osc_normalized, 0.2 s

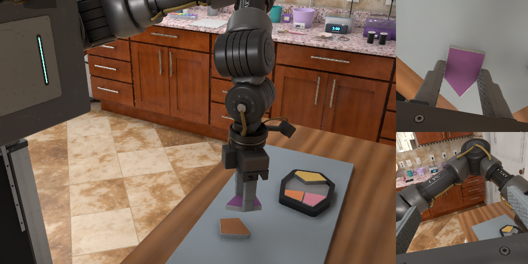R 321 85 494, 8 99 -7, 100 -7 7, 110. L 515 235 84, 0 0 -100, 77 -63 0, 42. Camera 872 -333 570, -57 68 -46, 77 64 0

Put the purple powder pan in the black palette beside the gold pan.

[0.000, 0.000, 0.000, 0.000, 0.000, 0.000, -1.00, 0.024, 0.218, 0.012, 0.014, 0.000, -0.605, 0.33]
